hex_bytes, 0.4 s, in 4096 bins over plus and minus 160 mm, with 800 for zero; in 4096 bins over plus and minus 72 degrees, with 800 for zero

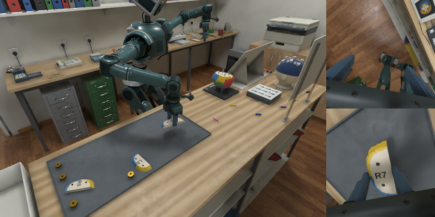R 35 567 737, -3 100 5, 40 6 -91, 49. L 319 358 1529, 0 100 0, -12 0 -99, 110. Base. Camera 642, -1 56 83, 100 2 0

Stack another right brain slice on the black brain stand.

CC756E6AB80481B9B9A43800800800800800800000800800800
